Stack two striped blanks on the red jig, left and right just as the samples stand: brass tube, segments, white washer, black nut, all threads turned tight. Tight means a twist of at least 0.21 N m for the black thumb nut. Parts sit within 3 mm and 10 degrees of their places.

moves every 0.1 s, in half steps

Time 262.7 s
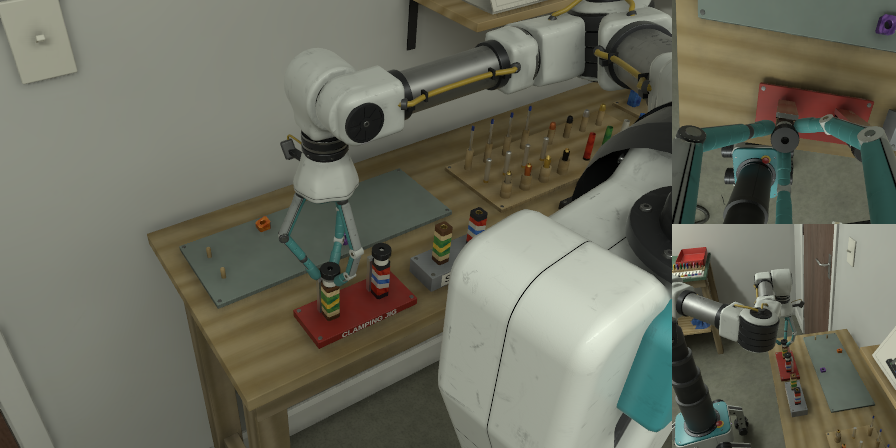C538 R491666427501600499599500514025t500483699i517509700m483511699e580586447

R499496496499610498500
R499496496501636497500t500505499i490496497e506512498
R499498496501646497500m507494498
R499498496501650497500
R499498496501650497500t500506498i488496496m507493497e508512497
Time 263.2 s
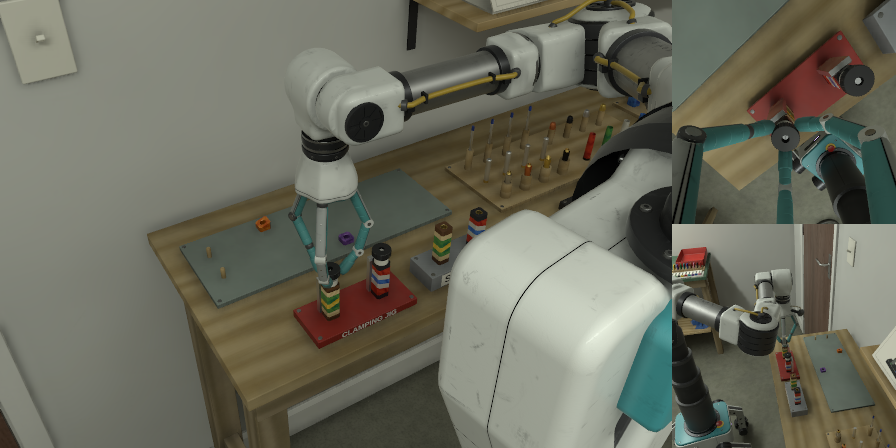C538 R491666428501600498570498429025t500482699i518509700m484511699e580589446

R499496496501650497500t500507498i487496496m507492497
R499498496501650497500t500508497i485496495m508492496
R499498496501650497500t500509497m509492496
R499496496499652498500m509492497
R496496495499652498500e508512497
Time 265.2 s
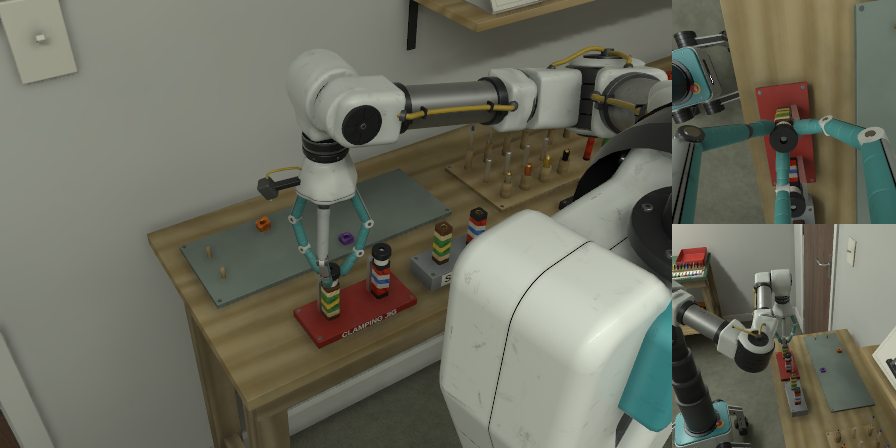C538 R491666427500600499522501598024t500482699i515509699m482509699e580604442

R499498498501652497500e503522490
R499496498501626497500
R499496498501582497500i490493497m513493496
R499496496500540500500t500507498i491494497m511494496
Rt500505499i493495498m509495497
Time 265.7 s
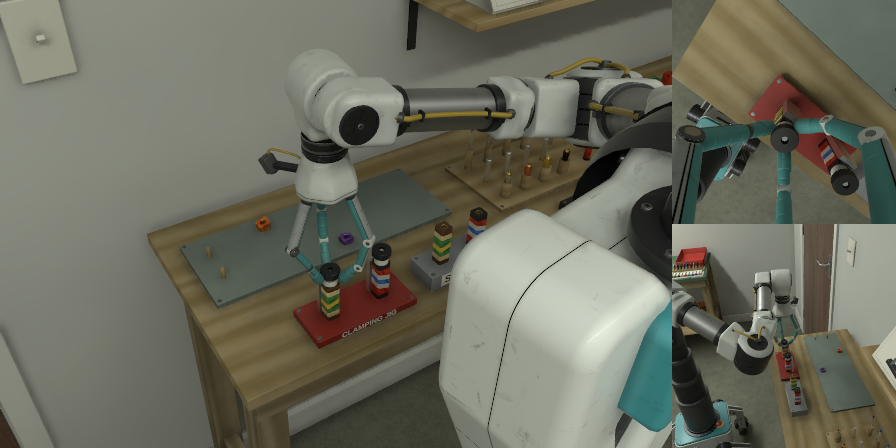C538 R491666427501600499577500564025t500483699i516509699m483510699e580608441

Rt500506498i492495497m509493497
Rm508493497
R499498498500492500500t500505499i493497498m506495498
R499498498501450502500t500501500i498499500m502498500
R499498498501402502500t500499500i501500500m500501500
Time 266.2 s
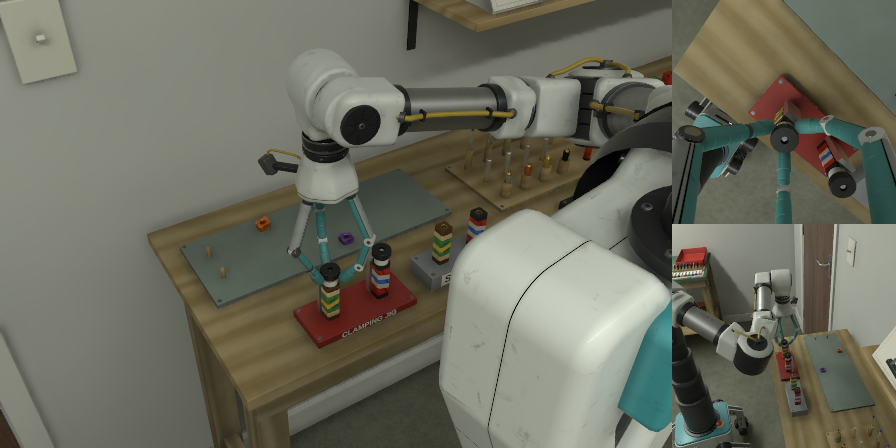C538 R491666427500600499569501572026t500482699i517511700m481510700e580608441

R499498496501364502500t500499500m500501500
R499498498501348502500t500498500i502500500m500502500
R499498498501342502500t500497500i503501500m499501499e508468512
R501498497501340502500t500496500i503502500m498502499
R499496498499338503500t500498500
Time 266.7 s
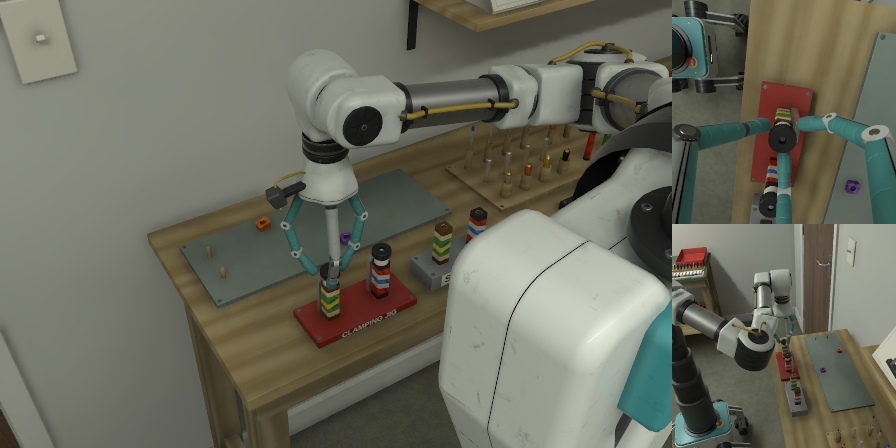C538 R491666427500600499472501596034t500477699i520511699m479513699e580603442

R499498498499338503500t500498500i501501500m499500500
R499498498499338503500
R501498497501338502500t500498500
R501498497501338502500e505474509
R501498497501338502500
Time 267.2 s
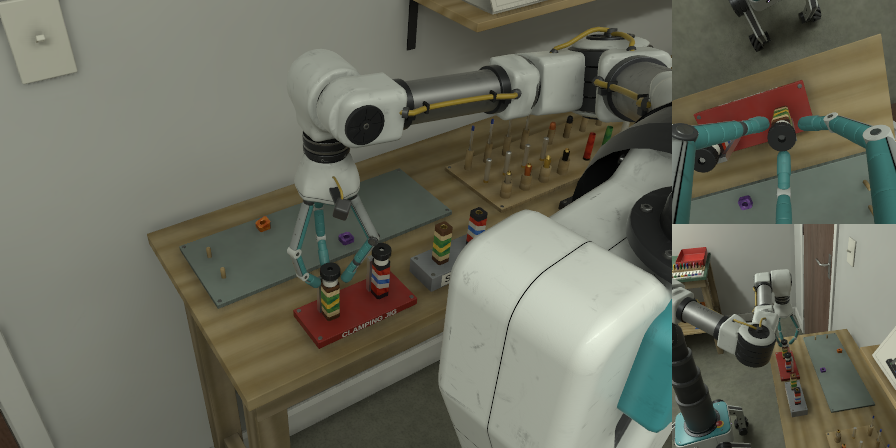C538 R491666427500600499402500518036t500475699i521512699m478512699e581598444

R499496498499338503500
R499496496499338503500
R499496496499336503500
R499498496501336502500e502476506
R499498498501338502500
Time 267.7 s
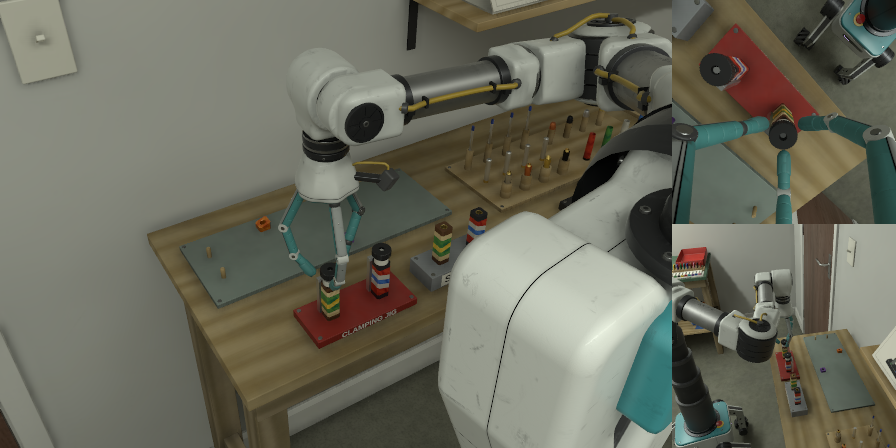C538 R491666427500600498441498419036t500475699i521512699m478512699e581594445

R499498498501338502500
R501498497501338502500
R499498496499338503500
R501498496499338503500
R499498496499338503500e499478504
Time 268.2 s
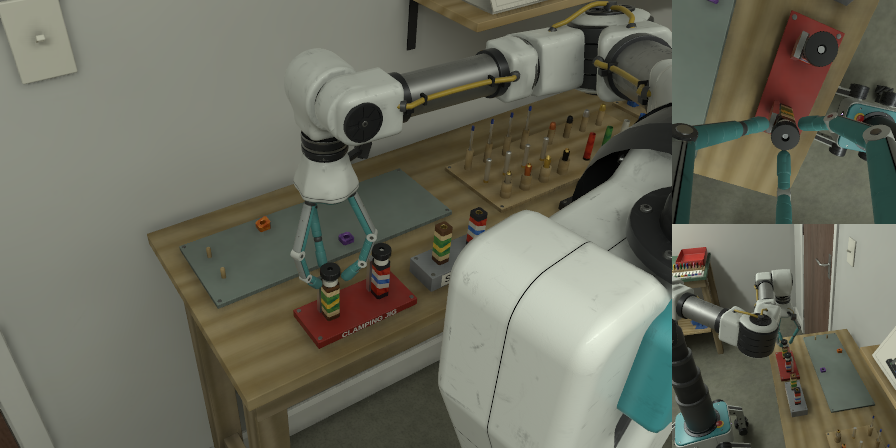C538 R491666427501600498547498412036t500475699i521512699m478512699e580590446

R499498498501338504500
R499498498501338504500
R499496498499338504500
R501498496501346502500
R501496497501386502500
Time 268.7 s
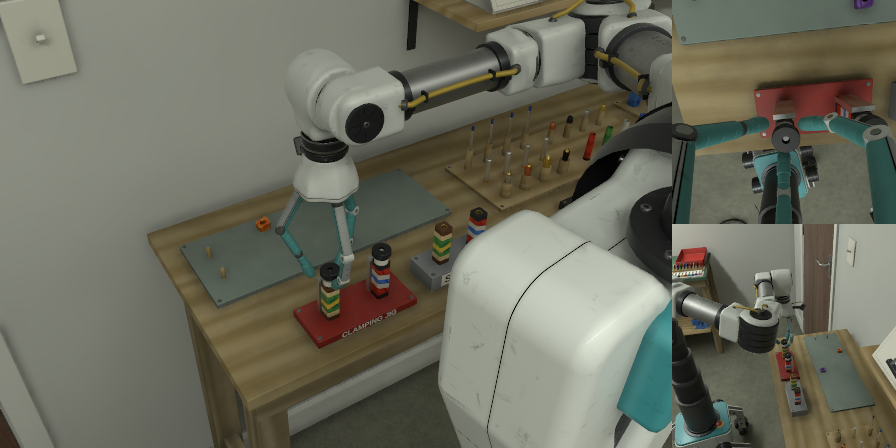C538 R491666427500600499600500501036t500475699i521512699m478512699e580587447

hold
R499498498500474500500
hold
R499498496
hold
Rt500505500i496498500m504498500
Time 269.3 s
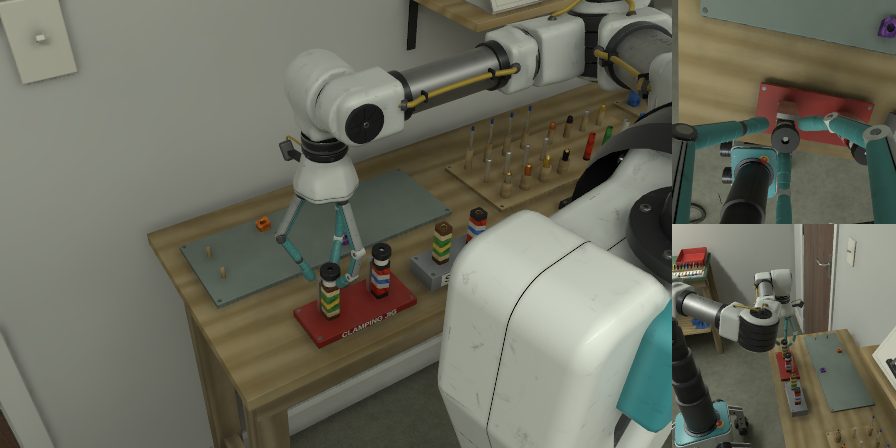C538 R491666427501600499598500520036t500475699i521512699m478512699e580586447

Rt500510500m508495500
Rt500504500i496498500m503498500
Rt500504500i499500500m499501500
Rt500503499i494497498m505497498
Rt500506498i491495497m509495497
R501498496500524500500t500504498i492495497m508496498
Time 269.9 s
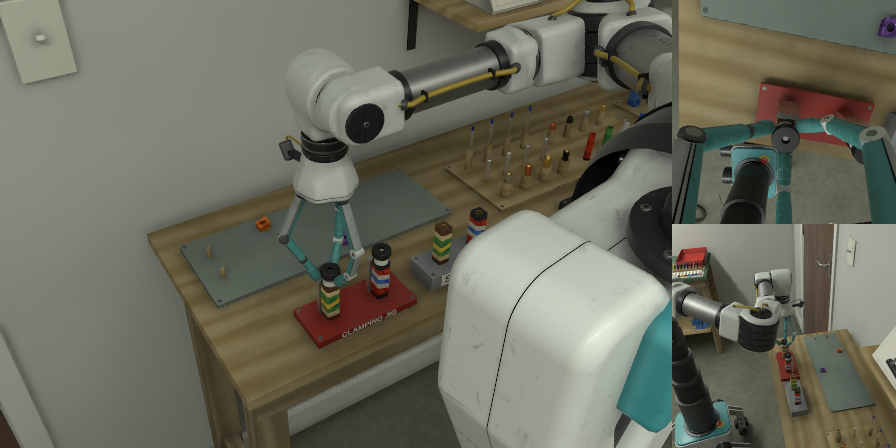C538 R491666427501600499598500519025t500483699i517510699m482510699e580586447

R501498496500568500500t500505498i492495497m508495497
R499498498499610498500m508495498e504506499
R499498498501636497500i491497498m507495498
R499498498501646497500i490497498m506495499
R499498496501650497500
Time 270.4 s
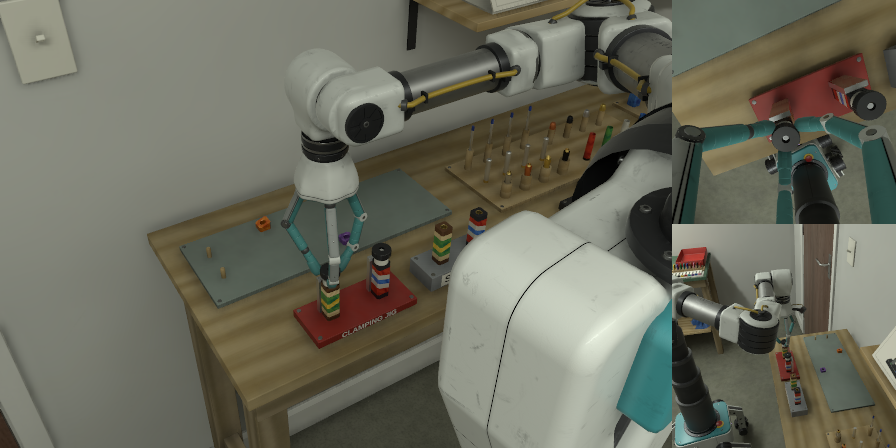C538 R491666428501600498589499454025t500483699i518509699m484510699e580588447

R501498496501650497500
R499498496499650498500e505514496
R499498496499650498500t500506498i488497496m506494497
R499498496499650498500t500507498i486497496m507493497
R498498494501650497500t500509498i485496496m508493497
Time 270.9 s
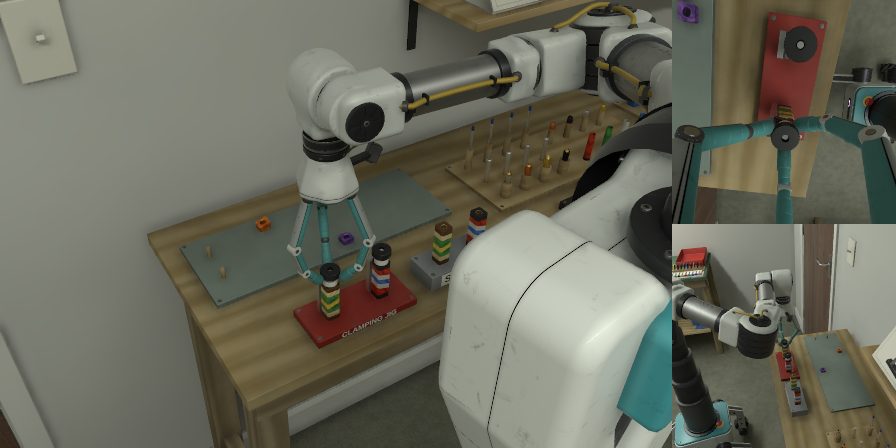C538 R491666428500600498506498400024t500482699i518508699m484509699e581591446

R498498494501650497500
R498498494501650497500i486496496e505514496
R496498495499652498500
R496498495499652498500
R496498495499652498500
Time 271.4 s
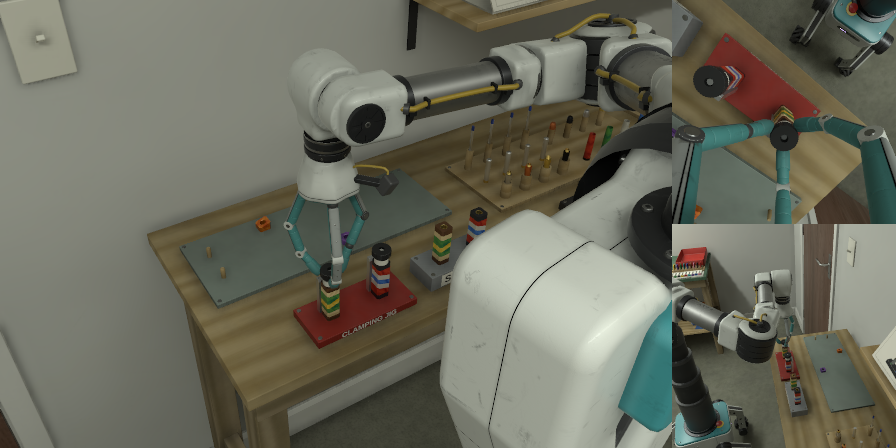C538 R491666427500600498417499444024t500482699i517508699m483508699e581595445

R497498497501650497500
R497498497501650497500t500509497i488497496
R497498497501650497500e502516495
R497498497501650497500
R497498497502650499500
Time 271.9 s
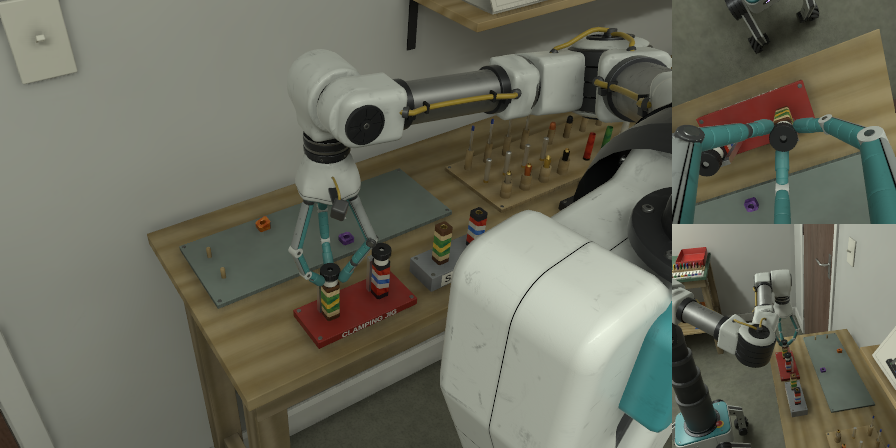C538 R491667427500600499410501543024t500481699i516508699m482508699e581599444

R497498497502650499500i490496497m511495497
R497498497502652499500
R497498497499652498500e504520492
R497498497499652498500
R497498499499650498500
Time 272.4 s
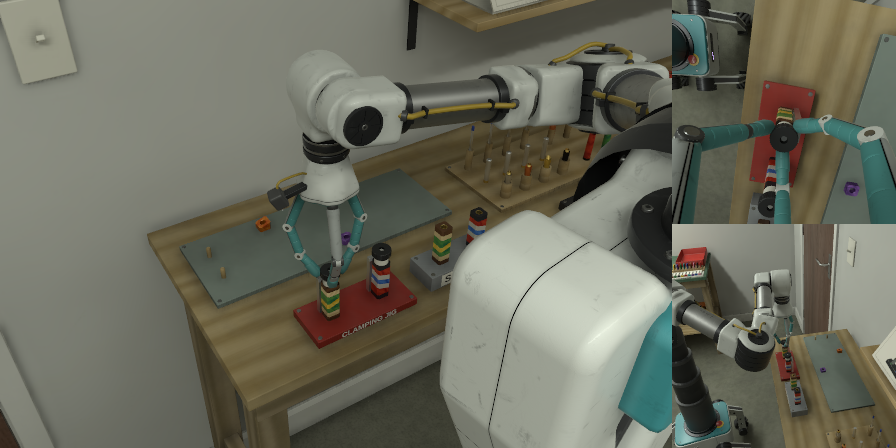C538 R491667427500600499491501600024t500482699i516509699m482509699e580603442

R497498499501650497500
R497498499501650497500t500509498i491494497m512494496
R497498497502626499500e504518492
R499498496502582499500
hold
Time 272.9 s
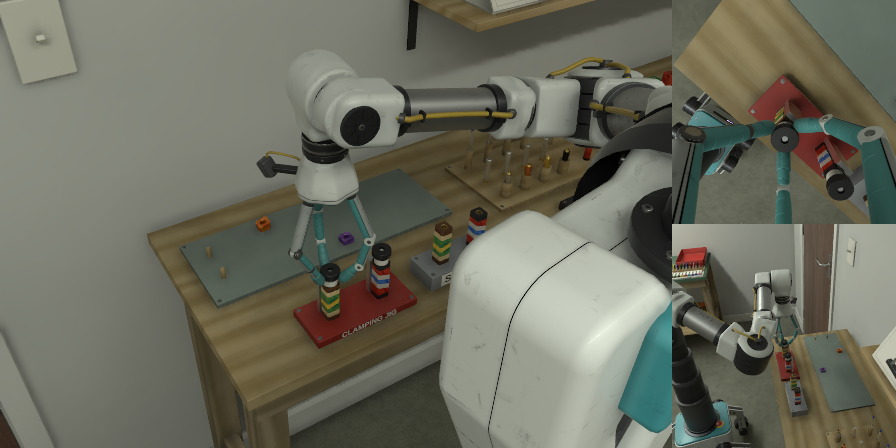C538 R491667427500600499573501568024t500483699i517509699m483510699e580608441

Ri489494496m511492495
Rt500506498i491495497m509493496
R499498498500502500500t500507498i489494496m510492496
Rt500506498i491495497m509493497
Rt500505499i493496498m507494498
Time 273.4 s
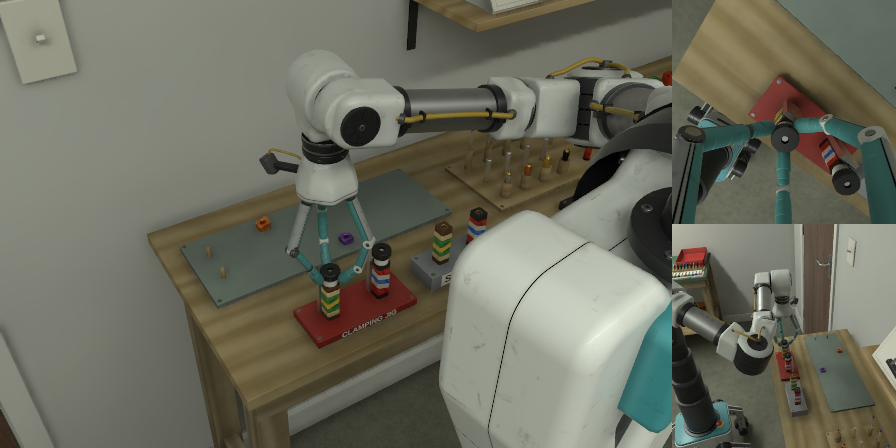C538 R491667427501600499578500563024t500483699i517509699m483509699e580608441

R499498498500492500500t500504499i495497498m506496498
R499498498500450500500t500501499i498499499m502499499
R499498498501402502500t500500499i501500500m500501500
R499498498501364502500t500499500i501500500m499501500
R499498498499346503500t500498500i502500500
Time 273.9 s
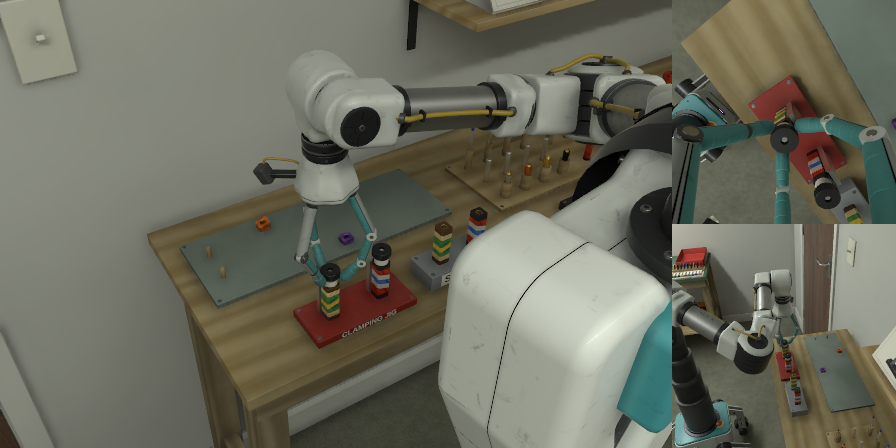C538 R491667427500600499546501589028t500481699i518510699m480510699e580606441

R501498497499342503500t500498500i502501500m499502499e510470511
R499498498499340503500t500497500i503502500m498502500
R499496498501338502500
R499496496501338502500m499500500
R501498496499338503500t500498500m501500500
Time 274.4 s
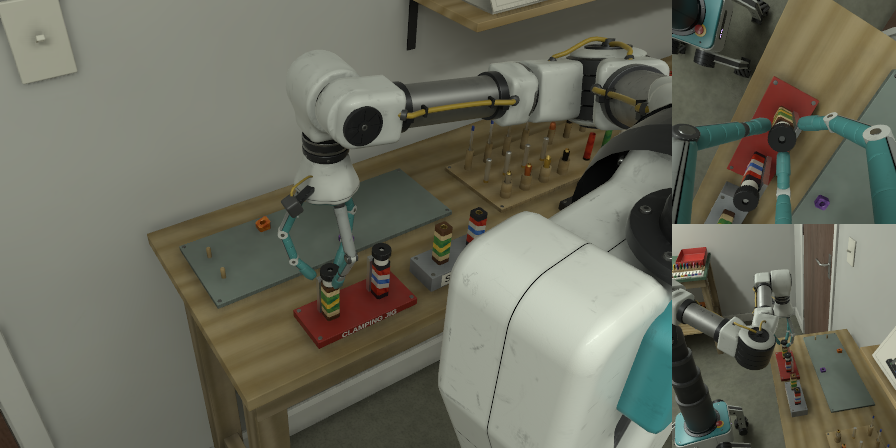C538 R491667427500600499442501581034t500478699i521512699m478512699e580601443

R501498497499338503500m501500500e509472507
R501498497499338503500
R499498498499338503500i500501500
R499498498499338503500
R499498498501338502500
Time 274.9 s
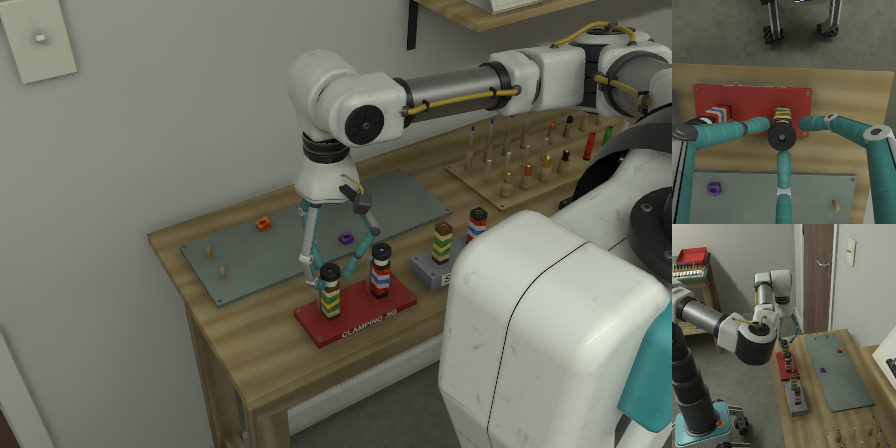C538 R491667427500600498401499484035t500476699i521512699m479512699e581596445

R499496498501338504500e505474507
R499498496501338502500
R499498496501336502500
R499498496501336502500
R499496498499338503500
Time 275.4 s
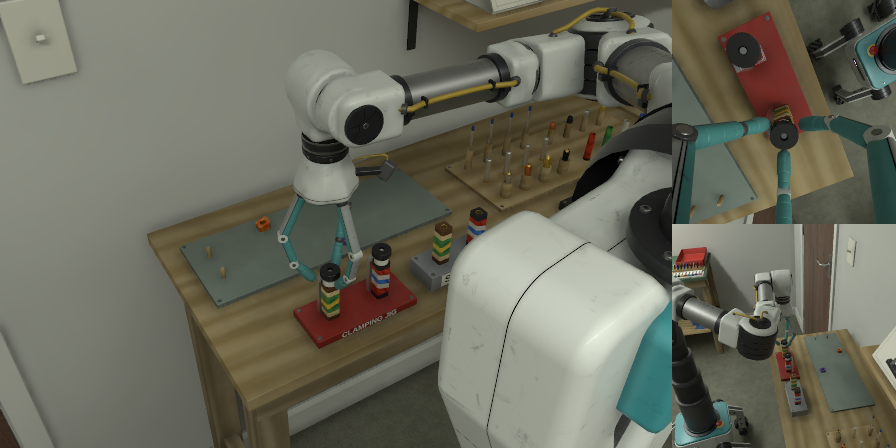C538 R491667427500600498472498404035t500476699i521512699m479512699e580592446

R501498497499338503500t500499500
R501498497499338503500
R499498498501338502500e499478504
R499498496501338502500
R499498496501338502500
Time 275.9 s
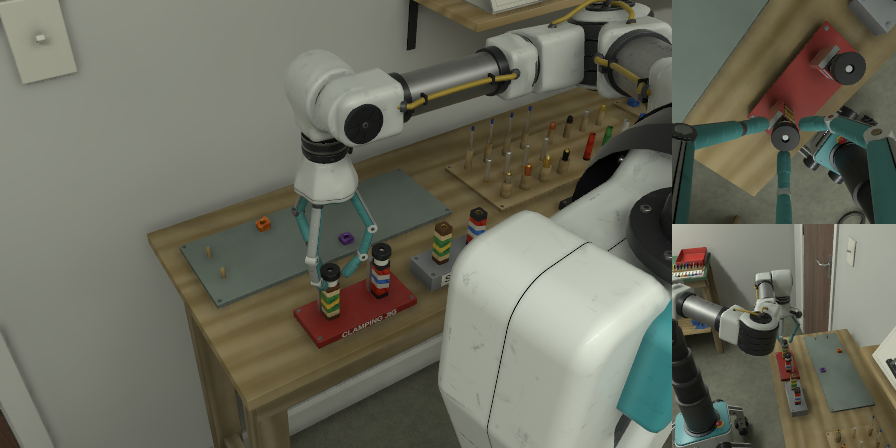C538 R491667427501600498573498432036t500475699i521512699m479512699e580589447

R499496496499338503500
R501498496499346503500
R501498497499388503500
R501498497501434502500
hold
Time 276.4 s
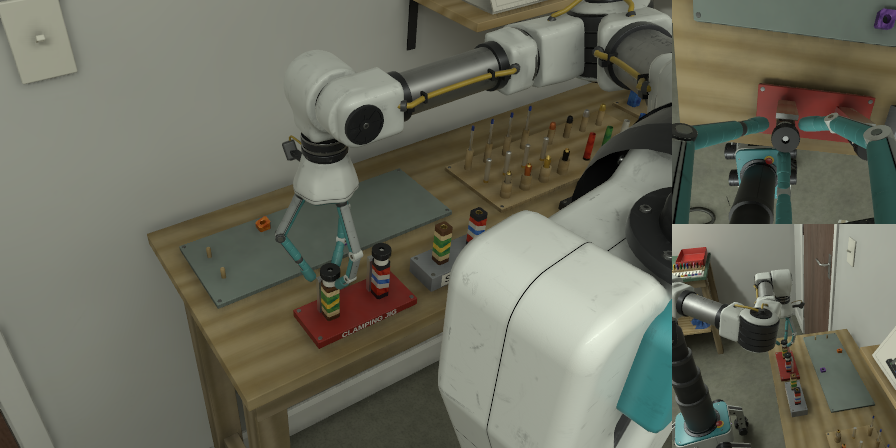C538 R491667427501600499599499516036t500475699i521512699m479512699e579586447

hold
hold
hold
hold
Rt500504500i496497500m504498500
Rt500510500
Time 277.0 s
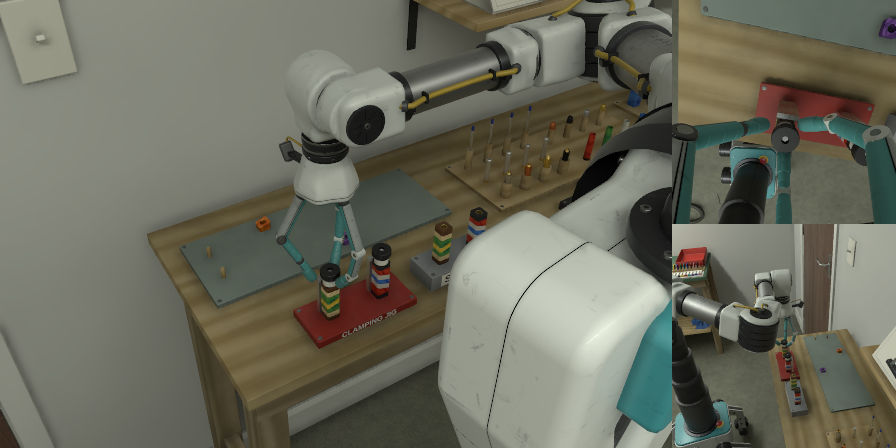C538 R491667427500600499598500520031t500478699i519511699m481511699e580586447

Ri496498500m504498500
Rt500504500i496498500m499500500
Rt500501500i496498499m504498499
Rt500505498i491495497m510495497
hold
Rm508495497
R499498496500526500500
R499498496499570498500e502502499
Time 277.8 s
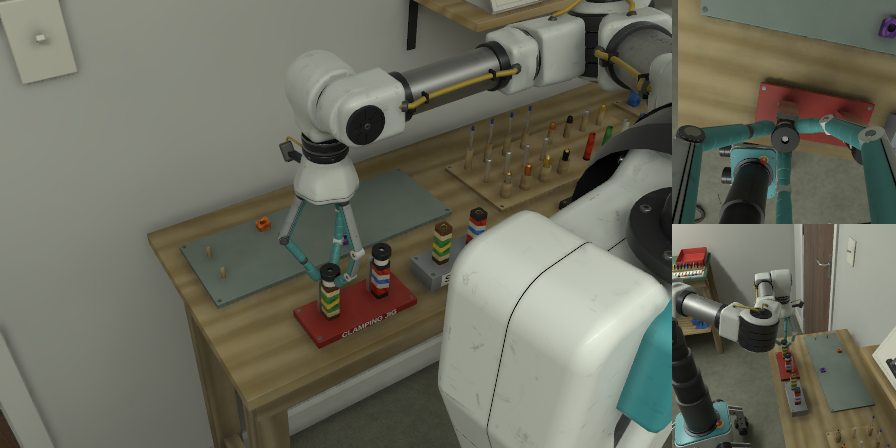C538 R491667427500600499598500518025t500483699i517509699m483510699e580586447

R499498496499612498500
R499498496501636497500
R499498496501646497500
R501498496501648497500t500506499i489496497m507493498
R499498496501650497500t500507498i487496496m508493497e508512497
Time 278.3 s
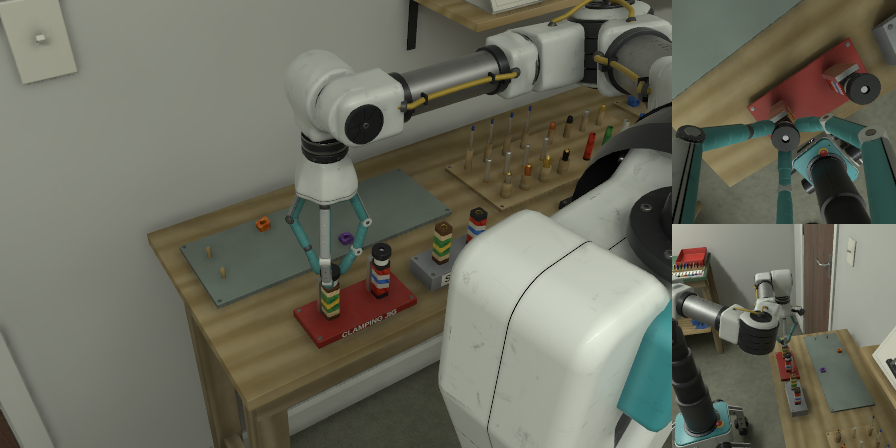C538 R491667428501600498577498437025t500483699i518509699m484510699e580589446

R499498496499650498500t500508497i486495495m509492497
R499498496499650498500m509493497
R498498494499650498500
R498498494501652497500i486496496m508493497
R498496494501652497500
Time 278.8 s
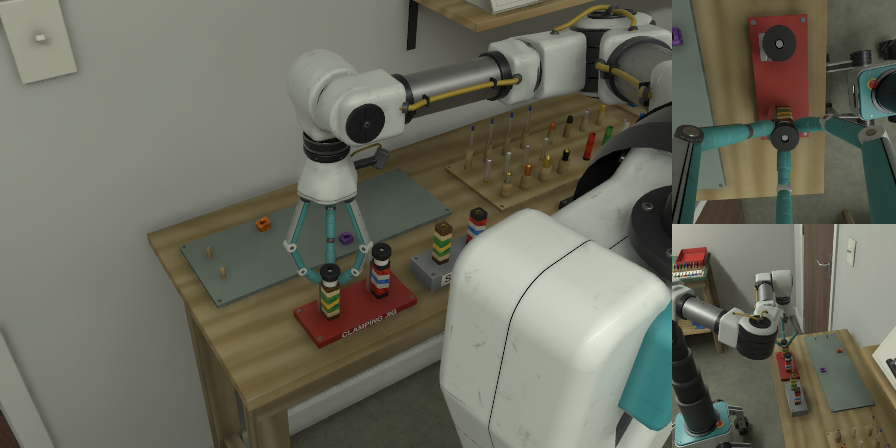C538 R491667428500600498485498401024t500482698i517508699m484509699e581592446

R498498494501652497500e505514496
R496496495501650497500
R496498495501650497500
R497498497499650498500
R497498497500650500500i489497496m509495497
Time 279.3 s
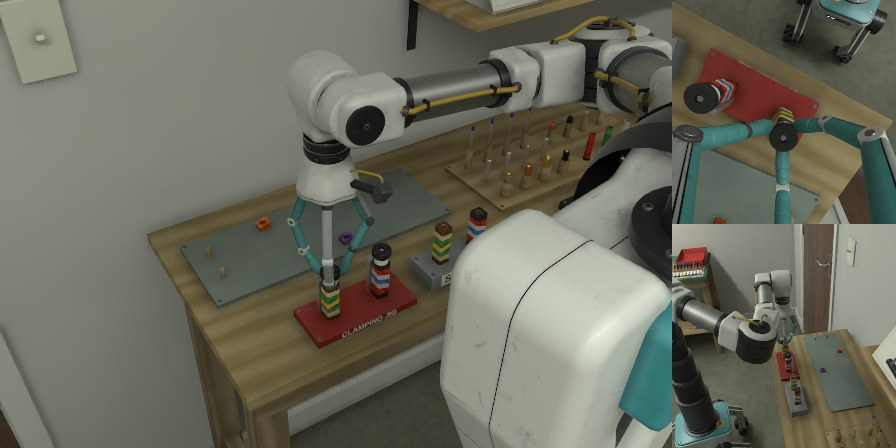C538 R491667427500600498407500462024t500481699i516508699m483508699e581595445

R497498497500652500500e509516495
R497496497501652497500
R497496497501652497500
R497498497501650497500
R497498497501650497500
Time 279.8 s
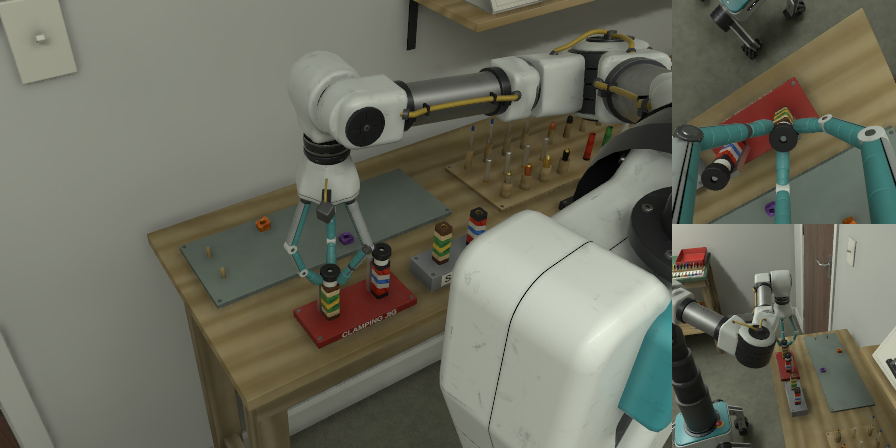C538 R491667427500600499421501561024t500481699i516508699m482509699e581599444

R497498497501650497500
R497496497500652500500e506520492
R497496497502652499500
R497496497502652499500t500510498i489498497m509491497
R497498499501634497500i488501498m508487496
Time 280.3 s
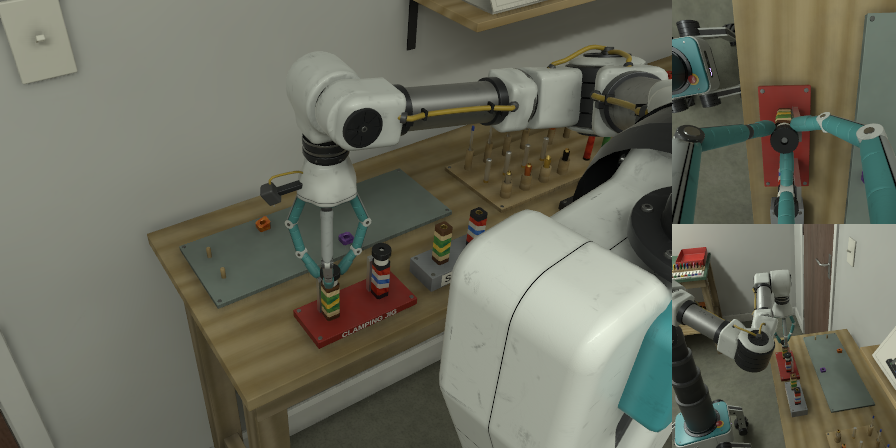C538 R491667427500600499511501599024t500483698i517504698m484514699e580604442

R500498500499606498500t500507498i487504498m508484496
R499498498500500500500i486506497m507484496
hold
hold
Rt500508498i490501498m508484496
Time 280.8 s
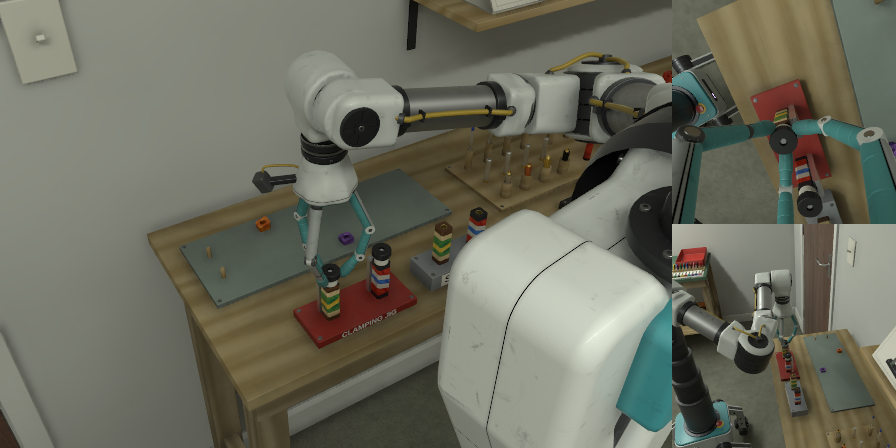C538 R490667427500600499532501595024t500483698i514509698m482513699e580606441

hold
hold
R504498494500494500500i492500498m510488496
R504498494500472500500t500504499i496500499m504493498
R502498495500444500500t500499500i500500499m499500500
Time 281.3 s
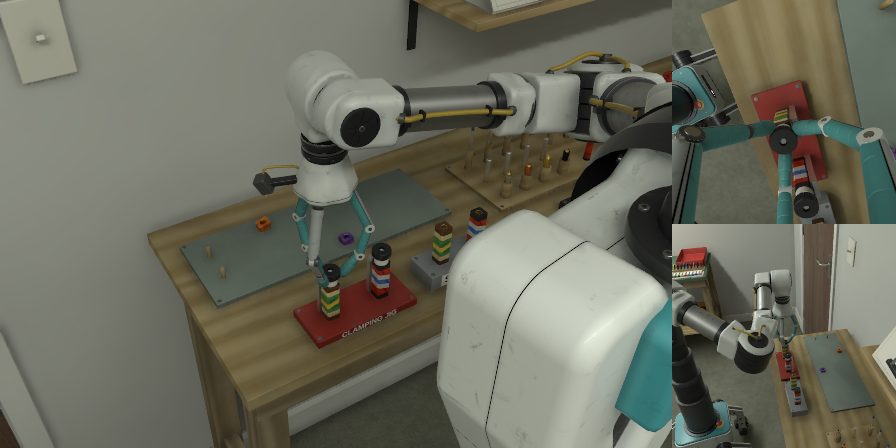C538 R490667427500600499527501596024t500483699i514509699m481512700e580606441

R502498495500422500500i501500500
R502498495500412500500t500499500i501500500m499501500e507480508
R501498496501408502500t500498500i501500500m498501500
R501498497501412502500t500497500i502501500m497502500
R499498498500436500500t500497500i502501500m498501500
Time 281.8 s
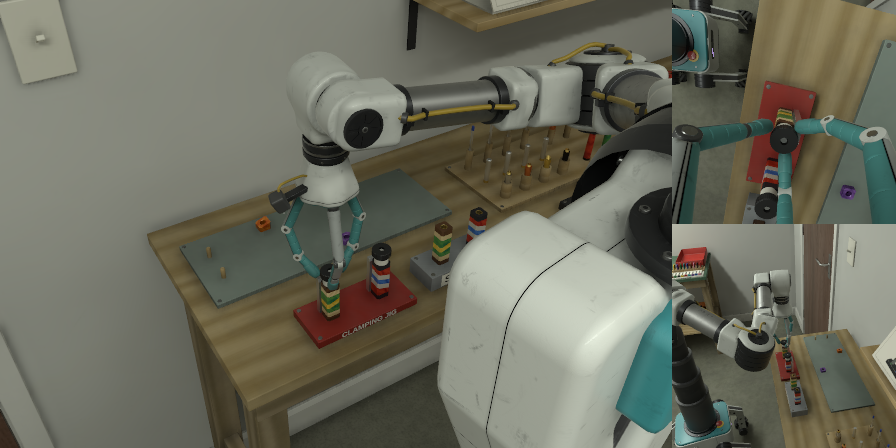C538 R491667427500600499471501596031t500480699i517511699m478514700e581603443

R499498498500464500500t500497500i503501500m501500500
Ri503501500m501499500
Rt500498501
Rm500499500
Rt500499500i501500500
Rt500506500i497498501m504496500
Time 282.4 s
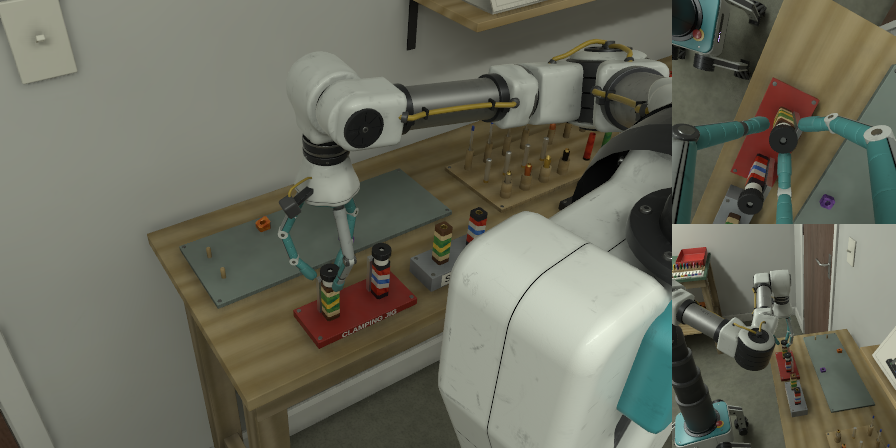C538 R491667427500600499456501590036t500475700i521512699m479513700e581602443

Rt500505500
R499496498500508500500t500505500i496498500m505497500
R499496498500520500500t500505500i495497500m501500500
R499496498500532500500t500505499i494496498m507496498
R499498496500540500500t500511496i487492495m515491494
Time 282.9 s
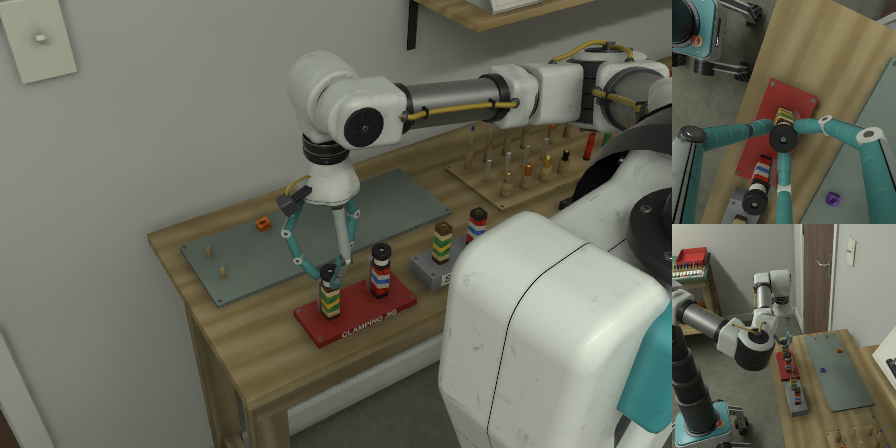C538 R491667427500600499463501593026t500481700i516509700m482511700e581602443

R499498496500544500500t500516494i481489492m521486491
R499496496500544500500t500517493i479490491m521485491
R499496496500544500500t500519493i475489490m522482490
R499496496502544499500t500521492i472489488m524478488
R499496498501544497500t500523492i469489487m527475486
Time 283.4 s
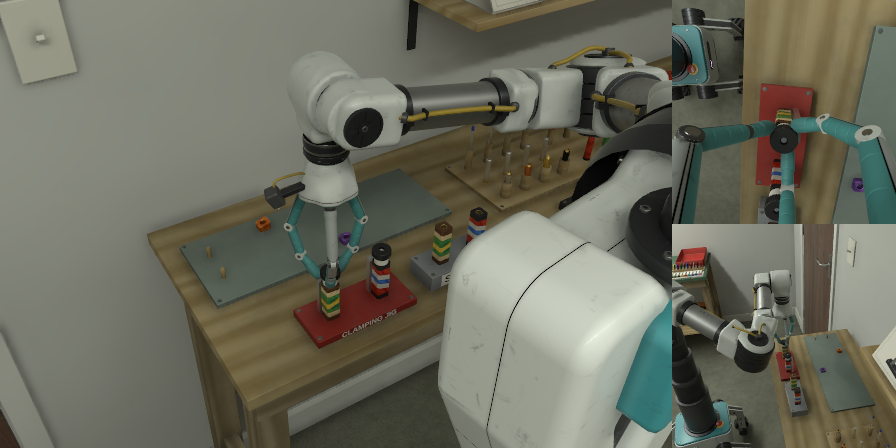C538 R491667427500600499493501600022t500483698i515505699m485514699e581604442

R499496498501544497500i469491487m526473486
R499496498500544500500t500522492i468492487m525471486e504500499
R501496497500546500500i468494487m523470486
R501496497500540500500i467496487m522468485
R501496497500532500500i467497487m521467485
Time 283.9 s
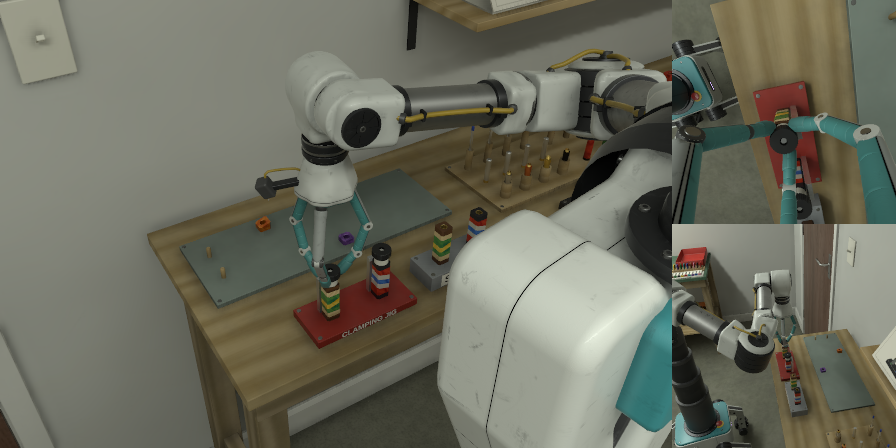C538 R491667427500600499522501598022t500484698i515503698m486515699e580605442

R501496496500524500500i467498487m521466485
R502496495500518500500
R502496495500516500500i467499487m521465485
R502496495500516500500i466500487m520464485
R502496495500516500500
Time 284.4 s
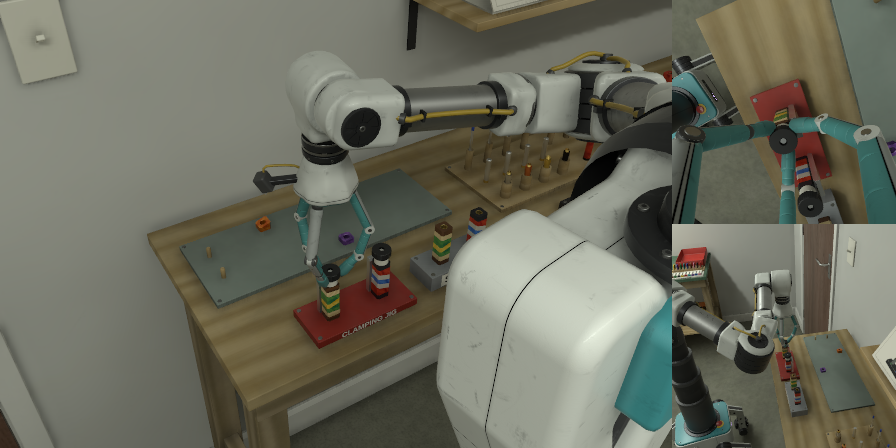C538 R490667427500600499535501594022t500483698i515504698m485514699e580606441

R502496495499516498500i467501488m520463485
R502496495499516498500
R502496495499516498500i466503488
R501498496500496500500
Rt501523491i466504487
